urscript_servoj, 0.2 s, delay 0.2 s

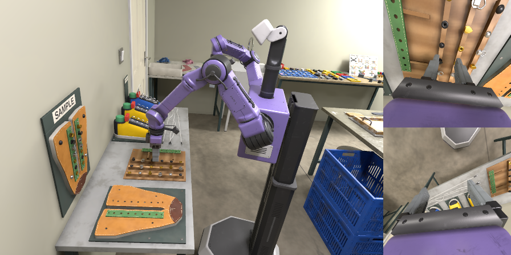R joints 155 62 68 122 3 -133 109, 325 -224 318, 0 0 -100, 0 100 0, 94. L joints 146 -1 6 106 7 -47 38, 492 207 57, 0 1 -100, -28 96 1, 39. Torso joints 719. Base. Camera 141 1113 707, 19 -87 -45, -97 -25 8
servoj([2.6974, 1.0808, 1.1828, 2.1320, 0.0441, -2.3201, 1.9058]) # right
rq_move(0) # right
servoj([2.5457, -0.0121, 0.1060, 1.8506, 0.1262, -0.8134, 0.6614]) # left
rq_move(150) # left
set_torso([0.719])
set_base([0.000, 0.000, 0.0000])

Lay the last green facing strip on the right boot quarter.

servoj([2.6969, 1.0807, 1.1832, 2.1318, 0.0437, -2.3191, 1.9053]) # right
servoj([2.4808, -0.1926, 0.2470, 1.6935, 0.2287, -0.8894, 0.8381]) # left
